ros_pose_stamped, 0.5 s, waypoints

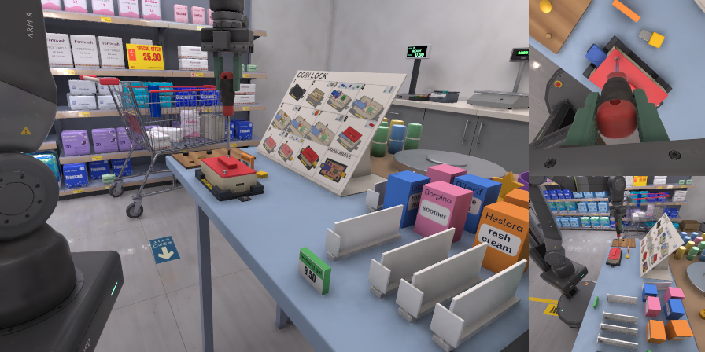R 394 315 227, 0 1 -100, 92 -39 0, 31. Base. Camera 370 -440 266, 14 93 -33, 99 -14 3
pose: {position: {x: 0.3936, y: 0.3146, z: 0.2268}, orientation: {x: -0.834, y: -0.552, z: -0.003, w: 0.002}}
gripper: {position: 0.0312}
base: {forward: 0.0000, left: 0.0000, turn_left: 0.000}

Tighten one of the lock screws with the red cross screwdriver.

pose: {position: {x: 0.3942, y: 0.3148, z: 0.2340}, orientation: {x: -0.794, y: -0.608, z: -0.002, w: 0.001}}
gripper: {position: 0.0000}
base: {forward: -0.0003, left: 0.0002, turn_left: 0.000}
